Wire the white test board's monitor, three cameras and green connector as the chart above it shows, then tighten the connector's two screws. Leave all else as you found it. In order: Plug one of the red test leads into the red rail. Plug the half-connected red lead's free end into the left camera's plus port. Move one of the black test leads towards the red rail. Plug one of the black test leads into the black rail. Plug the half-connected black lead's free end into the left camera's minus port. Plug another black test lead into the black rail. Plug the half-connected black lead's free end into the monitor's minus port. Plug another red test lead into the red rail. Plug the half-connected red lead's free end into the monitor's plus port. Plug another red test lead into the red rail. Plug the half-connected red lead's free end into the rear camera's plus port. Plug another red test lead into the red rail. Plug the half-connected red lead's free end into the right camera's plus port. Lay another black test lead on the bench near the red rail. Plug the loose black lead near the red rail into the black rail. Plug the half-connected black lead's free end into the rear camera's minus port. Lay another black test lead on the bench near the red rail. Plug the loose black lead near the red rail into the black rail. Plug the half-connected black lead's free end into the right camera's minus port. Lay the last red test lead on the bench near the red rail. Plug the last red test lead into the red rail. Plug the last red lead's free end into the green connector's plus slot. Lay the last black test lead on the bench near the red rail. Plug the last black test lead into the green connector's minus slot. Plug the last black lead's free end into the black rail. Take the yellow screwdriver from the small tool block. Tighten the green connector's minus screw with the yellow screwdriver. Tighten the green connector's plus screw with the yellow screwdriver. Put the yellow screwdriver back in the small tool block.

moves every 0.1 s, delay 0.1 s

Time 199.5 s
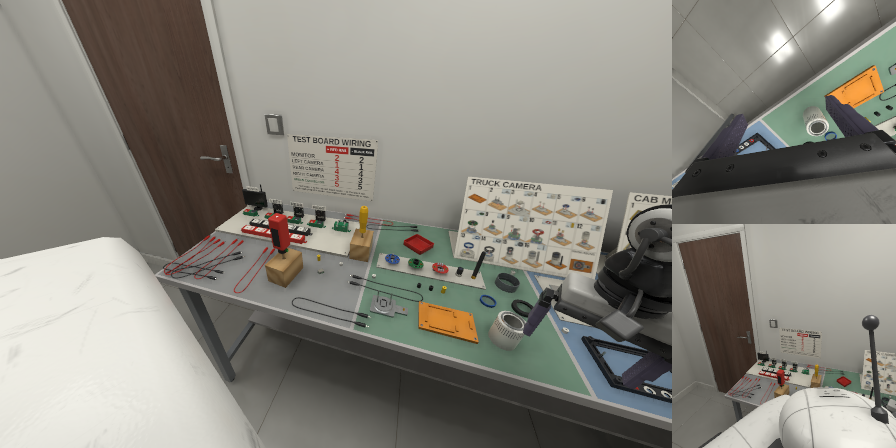C531 R599595303501600500425501566110e594551214 E542532

hold
R500498500
R500493500e500493500
R500486500e500485500
R500479500e500480500
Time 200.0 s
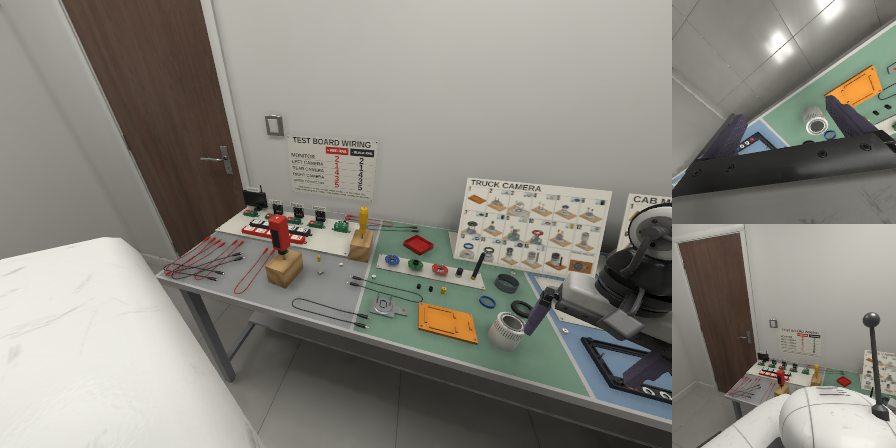C531 R599594303501600500425501566110e594552214 E542532

R500475500e500478500
R500474500e499477501
R500479500e500480500
R500481500e500481500
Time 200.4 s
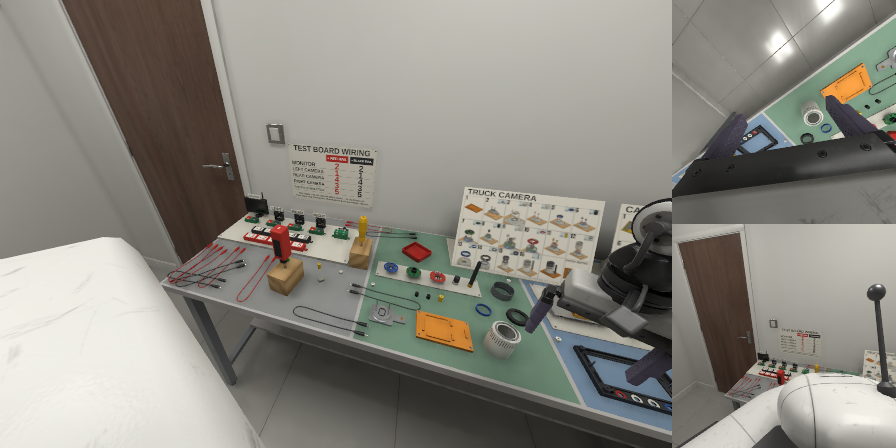C531 R599592304501600500425501566110e594551215 E542532

R500481500e500480500
R500481500e500480500
R500480500e500480500
R500481500e500481500
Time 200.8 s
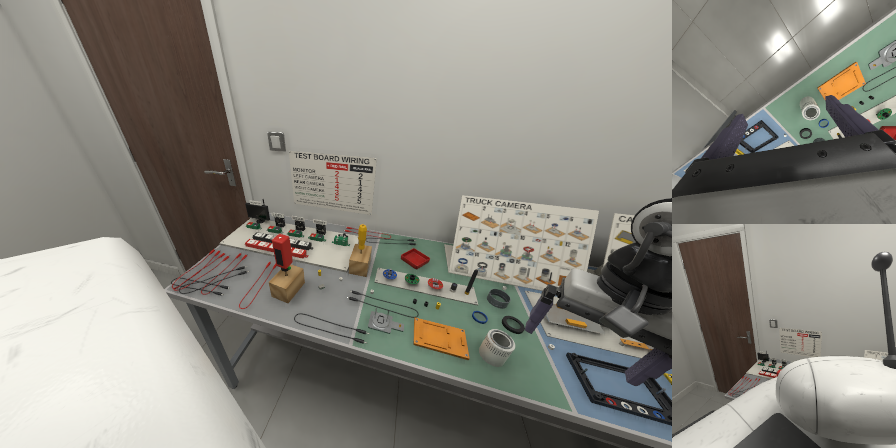C531 R599593304501600500425501566110e594552215 E542532

R500482500e500482500
R500483500e500482500
R500484500e500482499
R500487500e501484499
